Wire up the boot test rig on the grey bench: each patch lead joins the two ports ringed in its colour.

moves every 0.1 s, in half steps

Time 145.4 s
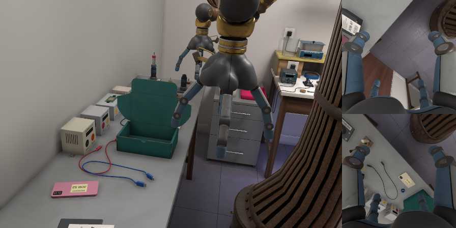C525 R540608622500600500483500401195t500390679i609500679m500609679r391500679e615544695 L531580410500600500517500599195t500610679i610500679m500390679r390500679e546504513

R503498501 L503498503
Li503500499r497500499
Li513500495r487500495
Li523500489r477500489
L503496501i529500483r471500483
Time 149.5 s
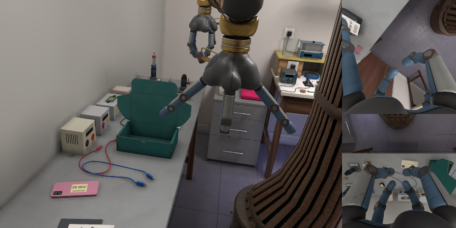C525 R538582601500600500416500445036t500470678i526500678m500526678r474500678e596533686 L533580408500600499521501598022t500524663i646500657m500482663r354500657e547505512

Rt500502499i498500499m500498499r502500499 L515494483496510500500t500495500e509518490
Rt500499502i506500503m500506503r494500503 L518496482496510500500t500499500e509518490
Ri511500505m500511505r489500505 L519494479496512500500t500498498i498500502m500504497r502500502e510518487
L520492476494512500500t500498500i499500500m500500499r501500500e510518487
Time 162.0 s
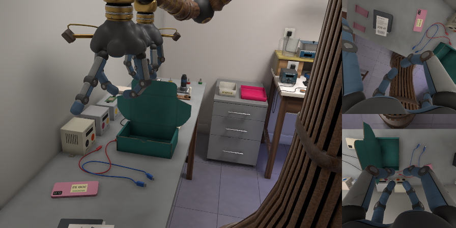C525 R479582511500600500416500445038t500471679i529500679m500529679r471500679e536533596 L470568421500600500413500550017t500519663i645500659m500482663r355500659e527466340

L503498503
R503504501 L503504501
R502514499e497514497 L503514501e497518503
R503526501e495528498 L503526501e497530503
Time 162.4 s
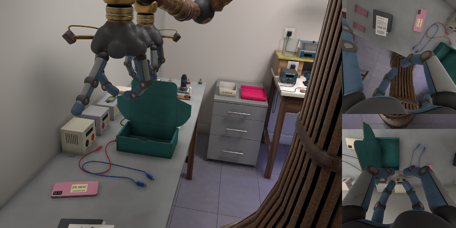C525 R479583511500600500416500445038t500471679i529500679m500529679r471500679e536534596 L470570422500600500413500550017t500519663i645500659m500482663r355500659e527468340

R503534503e495536498 L503534501e497540503
R502542504e499540498 L503540501e495546504
R503552501e500544496 L503550503e495552504
R503550501e500544496 L503548503e495550504
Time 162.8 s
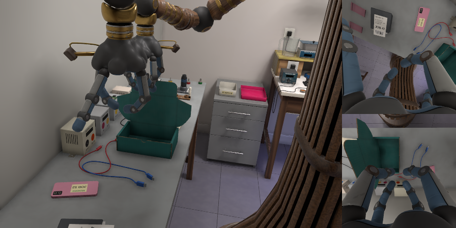C525 R479593511500600500416500445038t500471679i529500679m500529679r471500679e537543595 L470580421500600500413500550017t500519663i645500659m500482663r355500659e527477340

R503540503e498540496 L503542501e495544504
R503534503e496536500 L503534501e495540504
R503536501e495538498 L503536501e495542504
R503538501e497540497 L503538501e497544503
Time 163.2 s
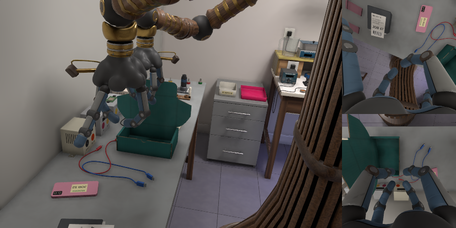C525 R479603511500600500416500445038t500471679i529500679m500529679r471500679e537553595 L470589421500600500413500550017t500519663i645500659m500482663r355500659e527486340

R503540501e497540497 L503540501e495544504
R503542503e497540499 L503540501e495544504
R503542503e497540499 L503540503e495544504
R501540502e497540497 L503538503e495544504
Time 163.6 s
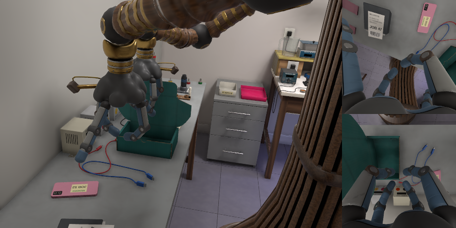C525 R479612511500600500416500445038t500471679i529500679m500529679r471500679e537562596 L470599421500600500413500550017t500519663i645500659m500482663r355500659e527496340

R501538502e497540497 L503538501e497544503
R503540501e497540497 L503540501e497546503
R503540501e497540497 L503540501e495546504
R503538501e497540497 L503538501e495542504
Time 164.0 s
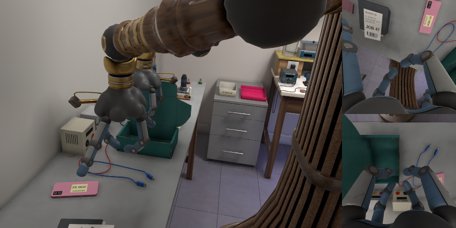C525 R479621511500600500416500445038t500471679i529500679m500529679r471500679e537571595 L470608421500600500413500550017t500519663i645500659m500482663r355500659e527505340

R503538503e497540499 L503538501e495542504
R503540503e497540499 L503538503e495544504
R503534501e495538498 L503534503e496542502
R503524501e493532499 L501524502e496534502
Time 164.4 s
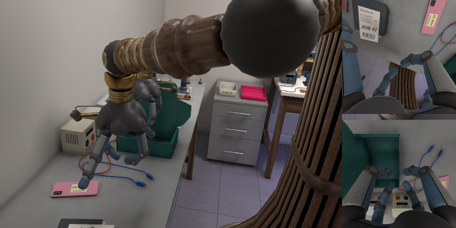C525 R479630511500600500416500445038t500471679i529500679m500529679r471500679e536580596 L471617422500600500413500550017t500519663i645500659m500482663r355500659e527514340

R503514501e495518498 L503512501
hold
hold
hold
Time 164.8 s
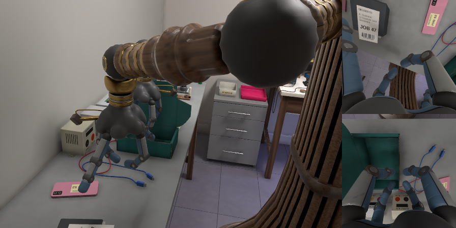C525 R479632511500600500416500445038t500471679i529500679m500529679r471500679e536583596 L471618421500600500413500550017t500519663i645500659m500482663r355500659e527516340

hold
hold
Re490484506
Re477464518
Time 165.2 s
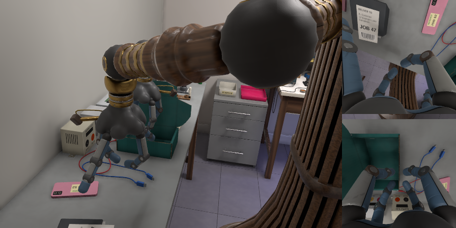C525 R479632511500600500416500445038t500471679i529500679m500529679r471500679e535581596 L471618421500600500413500550017t500519663i645500659m500482663r355500659e527516340

Re472452522
Re472450522
Re474448520
Re473446518
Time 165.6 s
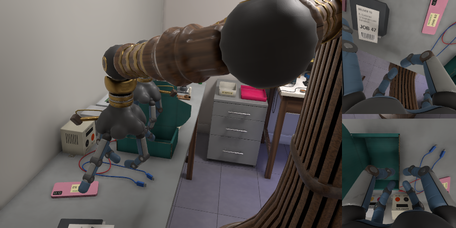C525 R479632511500600501416500445038t500471679i529500679m500529679r471500679e530571601 L471618421500600500413500550017t500519663i645500659m500482663r355500659e527516340

Re474444515
Re475446513
Re474444511
Re475442508
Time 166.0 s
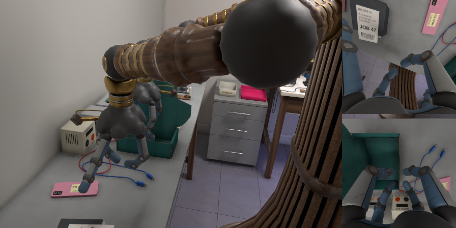C525 R479632511500600501416500445038t500471679i529500679m500529679r471500679e524558605 L471618421500600500413500550017t500519663i645500659m500482663r355500659e527516340

Re476442504
Re477442501
Re478444498
Re483460496
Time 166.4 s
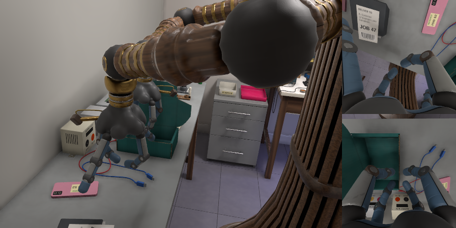C525 R479632511500600501416500445038t500471679i529500679m500529679r471500679e519545606 L471618421500600500413500550017t500519663i645500659m500482663r355500659e527516340

hold
hold
hold
R503514503
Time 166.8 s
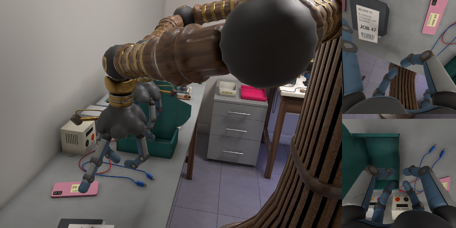C525 R479632511500600500416500445038t500471679i529500679m500529679r471500679e518543606 L471618421500600500413500550017t500519663i645500659m500482663r355500659e527516340

R503534503
R505554502
R503566503498500501500e509538490
R505570502e509536490
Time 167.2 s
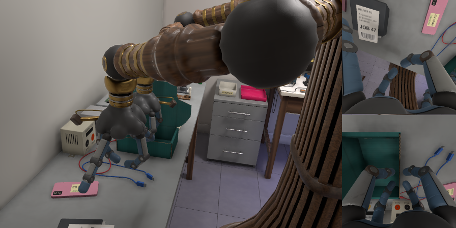C525 R479645511500600500416500445038t500471679i529500679m500529679r471500679e520549605 L471618421500600500413500550017t500519663i645500659m500482663r355500659e527516340

R503562501e505530487
R504546500
R503526501
R503512501
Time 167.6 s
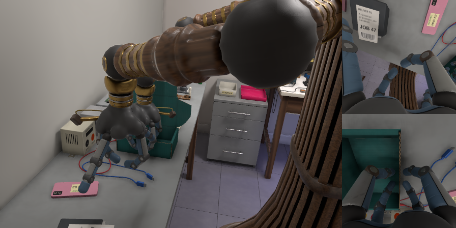C525 R479654511500600500416500445038t500471679i529500679m500529679r471500679e521554603 L471618421500600500413500550017t500519663i645500659m500482663r355500659e527516340

hold
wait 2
Rt500506500i494500500m500494500r506500500
Rt500512500i489500500m500489500r511500500
Rt500513500i488500500m500487500r513500500
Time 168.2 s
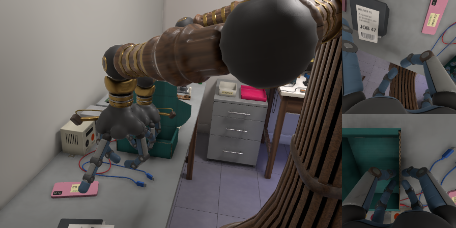C525 R479654511500600500416500445024t500479679i522500680m500522680r478500680e521555603 L471618421500600500413500550017t500519663i645500659m500482663r355500659e527516340

Rt500502499i496500499m500496499r504500499
Rt500505497i491500496m500491496r509500496
Rt500503500i496500500m500496500r504500500
Rt500505499i495500498m500494498r506500498
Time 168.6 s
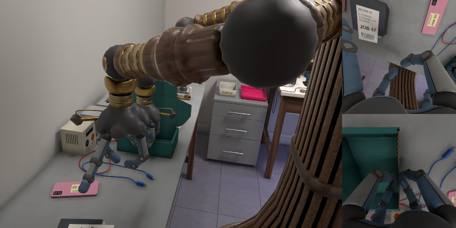C525 R479654511500600500416500445011t500485678i515500678m500515678r485500678e521555603 L471618421500600500413500550017t500519663i645500659m500482663r355500659e527516340

Rt500506498i492500496m500491496r508500496
Rt500508495i488500492m500487492r512500492
Rm500489493
Ri490500494
Ri491500495r509501495
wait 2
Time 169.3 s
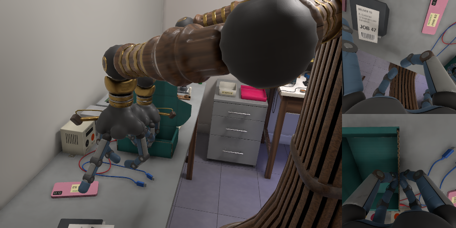C525 R479654511500600500416500445006t500487677i513500676m500513677r488500676e521555603 L471618421500600500413500550017t500519663i645500659m500482663r355500659e527516340

R503498503500506500500
R503498503500514500500
R505498502500524500500
R506498504500530500500
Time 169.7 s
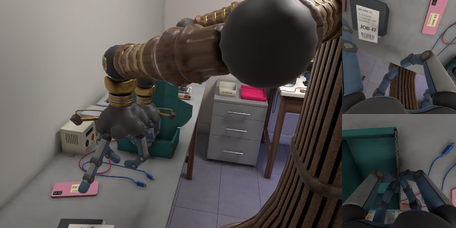C525 R479654511500600500411500454006t500487677i513500676m501513677r488500676e522556603 L471618421500600500413500550017t500519663i645500659m500482663r355500659e527516340

R506500504500530500500
R506500504500530500500m498490494e504510500
R506498504501532502500
R506498504501532502500
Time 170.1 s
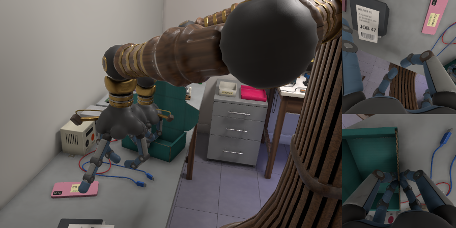C525 R480654512500600500403500477006t500487677i513500676m501513677r488500676e524559604 L471618421500600500413500550017t500519663i645500659m500482663r355500659e527516340

R507498501500532500500
R507498501500530500500
R506498504500530500500e506512500
R506498504500532500500
